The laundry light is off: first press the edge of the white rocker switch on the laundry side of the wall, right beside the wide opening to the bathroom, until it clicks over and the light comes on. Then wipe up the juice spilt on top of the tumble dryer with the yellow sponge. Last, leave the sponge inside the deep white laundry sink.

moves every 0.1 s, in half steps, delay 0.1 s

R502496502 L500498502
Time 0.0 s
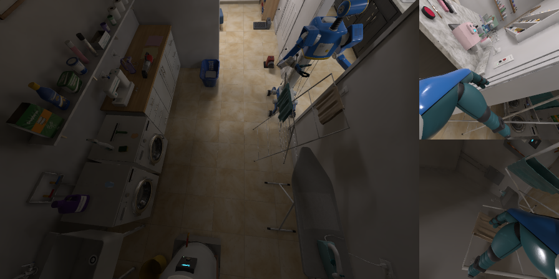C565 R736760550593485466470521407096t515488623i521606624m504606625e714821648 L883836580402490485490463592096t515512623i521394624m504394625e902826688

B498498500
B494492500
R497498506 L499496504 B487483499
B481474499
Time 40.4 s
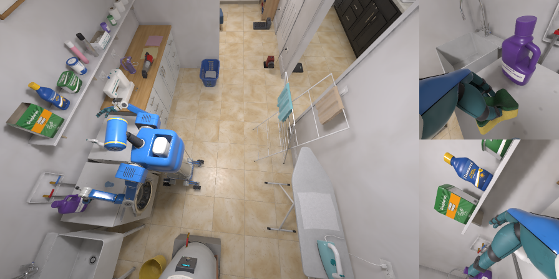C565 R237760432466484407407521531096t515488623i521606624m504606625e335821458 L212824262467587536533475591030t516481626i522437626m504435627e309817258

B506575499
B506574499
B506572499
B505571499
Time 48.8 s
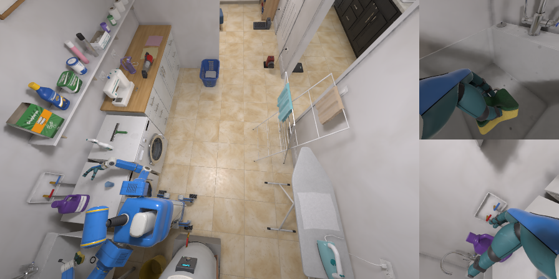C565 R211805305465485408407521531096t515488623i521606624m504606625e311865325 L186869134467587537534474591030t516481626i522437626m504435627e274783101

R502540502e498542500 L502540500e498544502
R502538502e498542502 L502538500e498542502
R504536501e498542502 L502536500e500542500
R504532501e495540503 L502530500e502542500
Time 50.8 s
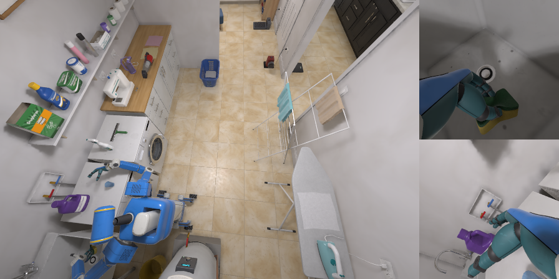C565 R211817305465485408407521531096t515488623i521606624m504606625e310878326 L172924137487587548519454587030t516481626i522437626m504435627e250822120

L476556529482486497500
L482544526482486499500
L487532522482490499500
L489522519486494500500
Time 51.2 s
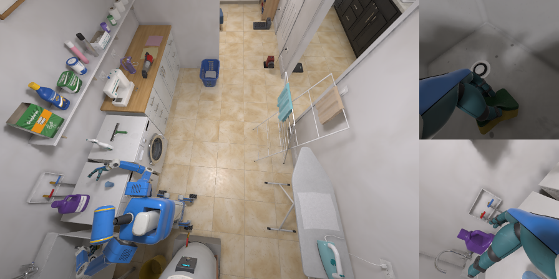C565 R211817305465485408407521531096t515488623i521606624m504606625e310878326 L167935142485592536510465593030t516481626i522438626m504435627e243832132

L494510511492496501500
hold
hold
hold
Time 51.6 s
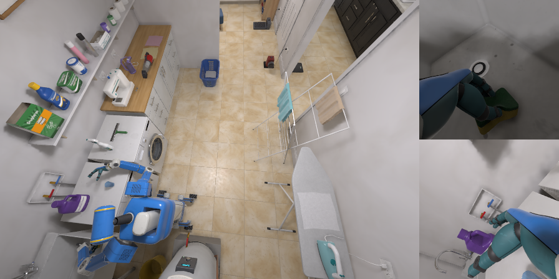C565 R212817305465485408407521531096t515488623i521606624m504606625e310878326 L167936143484593533509468594029t516481626i522438626m504435627e242833136

Lt500494499i500499500m500501499
Lt499504500i500487501m500490500
Lt499515499i500474500m500477499
Lt500517499i500473499
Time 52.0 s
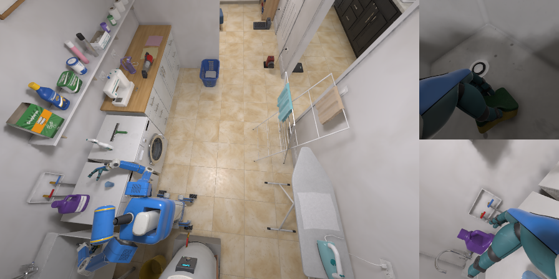C565 R212817305465485408407521531096t515488623i521606624m504606625e310878326 L167936143484593533509468594050t515488625i522424627m504422627e242833136

Lt501514499i499479498m501481498
Lt501507499i499491499m500491499
Li500499500m500496500
Lt500499500
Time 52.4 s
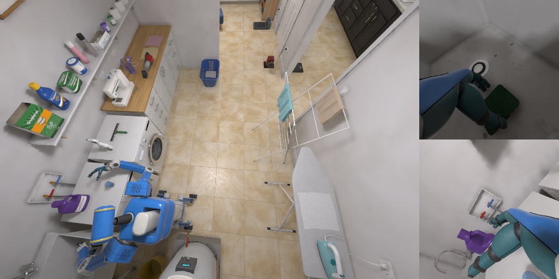C565 R211817305465485408407521531096t515488623i521606624m504606625e310878326 L167936143484593533509468594080t516500624i521405625m504406625e242833136

L505488493504502501500m500501500
L511472481512506502500
L523448469520512503500
L534424460525518506500e547434408
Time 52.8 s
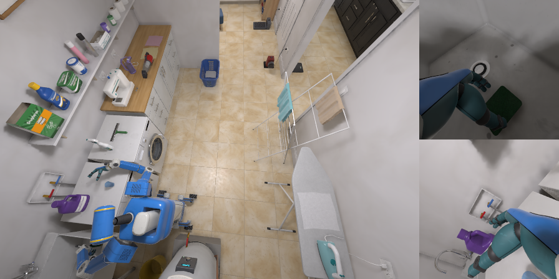C565 R211817305465485408407521531096t515488623i521606624m504606625e310878326 L169932140485590540513462591078t515499624i521406626m504407625e245829128

L540404459521520507500e558420407
L541392465515518510500e564416416
Re498498502 L542388476506514513500t500512499i500492500m500488500e567420429
L542386486498510516500t500513499i500490500m500487500e565422443
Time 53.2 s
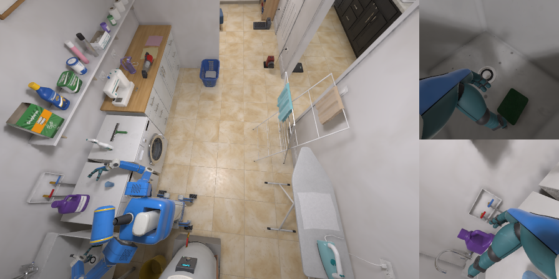C565 R211817305465485407407521531096t515488623i521606624m504606625e310878326 L176911134484585551527454585084t515503625i521404626m504404626e258812110

L541386496491506519500i500492499
L540386502485502520500i500496499
L535386507481498520500
L529384512481496518500
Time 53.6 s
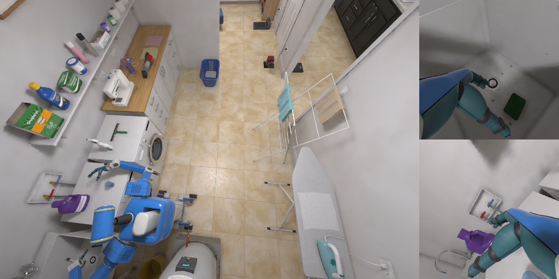C565 R212817305465485408407521531096t515488623i521606624m504606625e310878326 L184888133473586543534467588096t516512623i521395625m504394625e271799102

L519382511486496512500
L509382505
L502382500
R502498500 L500384500
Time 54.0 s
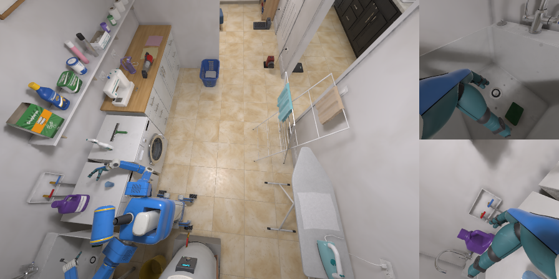C565 R211817305465485408407521531096t515488623i521606624m504606625e310878326 L186867134467587537534475591096t516512623i521395624m504394625e278793099

L502392502
L502412502
L502440500
L500472500
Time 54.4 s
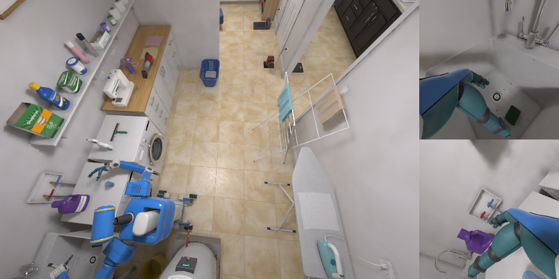C565 R211817305465485408407521531096t515488623i521606624m504606625e310878326 L186847134467587537534474590096t516512623i521395624m504394625e283788099

hold
hold
hold
hold
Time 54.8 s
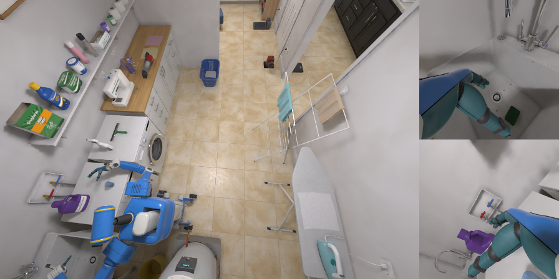C565 R211817305465485408407521531096t515488623i521606624m504606625e310878326 L186846134467587537534474590096t516512623i521395624m504394625e283788099

hold
hold
hold
hold
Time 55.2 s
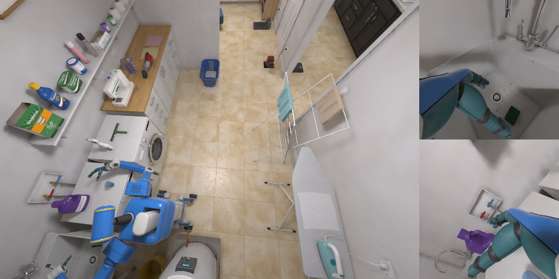C565 R211817305465485408407521531096t515488623i521606624m504606625e310878326 L186846134467587537534474590096t516512623i521395624m504394625e283788099

hold
hold
hold
hold
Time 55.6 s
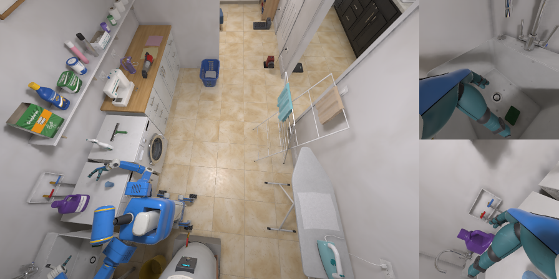C565 R211817305465485408407521531096t515488623i521606624m504606625e310878326 L186846134467587537534474590096t516512623i521395624m504394625e283788099

hold
hold
hold
hold
